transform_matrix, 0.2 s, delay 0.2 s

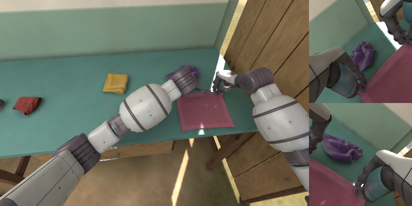R 705 -397 858, 15 0 -99, 99 5 15, 0, tips 21 46 154, 29 66 155, 6 63 155. L 709 -209 858, 13 0 -99, -95 29 -13, 0, tips 22 -47 154, 32 -66 156, 5 -64 155. Base. Head -6 52. Camera 183 -7 1451, 62 -6 -78, -10 -99 0
right matrix: -0.050 0.988 0.145 0.705 0.999 0.051 -0.002 -0.397 -0.010 0.145 -0.989 0.858; gripper: 0.000; thumb: 0.021 0.046 0.154; index: 0.029 0.066 0.155; middle: 0.006 0.063 0.155
left matrix: -0.289 -0.948 0.134 0.709 -0.957 0.291 -0.003 -0.209 -0.036 -0.129 -0.991 0.858; gripper: 0.000; thumb: 0.022 -0.047 0.154; index: 0.032 -0.066 0.156; middle: 0.005 -0.064 0.155
base: 0.000 0.000 0.000
head: -0.101 0.901

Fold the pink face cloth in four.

right matrix: -0.049 0.963 0.263 0.678 0.999 0.052 -0.002 -0.397 -0.016 0.263 -0.965 0.878; thumb: 0.024 0.068 0.146; index: 0.029 0.050 0.149; middle: 0.006 0.057 0.151
left matrix: -0.281 -0.925 0.257 0.682 -0.957 0.290 -0.003 -0.209 -0.071 -0.247 -0.966 0.878; gripper: 0.001; thumb: 0.024 -0.071 0.145; index: 0.029 -0.049 0.149; middle: 0.006 -0.056 0.151
head: -0.100 0.900
